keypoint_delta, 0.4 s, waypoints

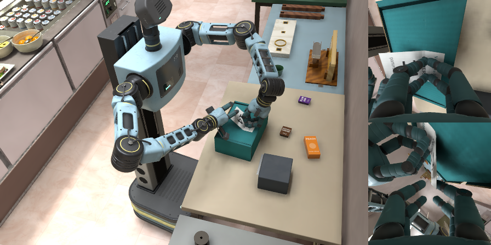R 99 984 1068, 63 27 73, -61 76 24, 13, tips 19 -15 131, 19 15 131, -19 14 131, -19 -14 131. L 174 1034 1037, -31 94 15, 84 35 -41, 0, tips 19 1 130, 19 -9 132, -19 -8 131, -19 3 129. Base. Camera 1937, -7 70 72, 100 10 0

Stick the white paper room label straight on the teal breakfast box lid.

R498499502496503501502496499t500500500i500498499m500500500r500500500 L500503501500501499500501499t500492496i500520491m500518491r500488494
